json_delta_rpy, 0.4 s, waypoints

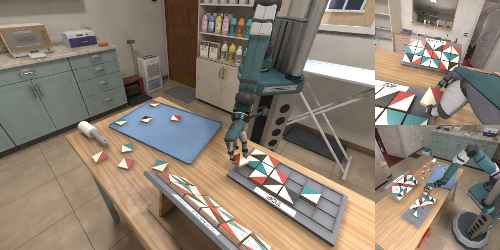R 359 541 66, -15 52 -84, 90 43 10, 27, tips 15 17 124, 16 75 125, 7 45 63. Base. Camera 615 986 554, -12 -81 -58, -99 15 -1

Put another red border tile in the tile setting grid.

{"arm": {"position": {"x": -80.6, "y": 58.4, "z": 0.2}, "rotation": {"roll": 0.8, "pitch": -1.2, "yaw": 9.7}, "grip": 0.13, "thumb": {"thumb_x": 1.4, "thumb_y": 14.0, "thumb_z": -2.0}, "index": {"index_x": 0.7, "index_y": -14.0, "index_z": -2.0}, "middle": {"middle_x": 0.0, "middle_y": 0.0, "middle_z": -0.1}}, "base": {"forward": -0.1, "left": 0.0, "turn_left": 0.0}}
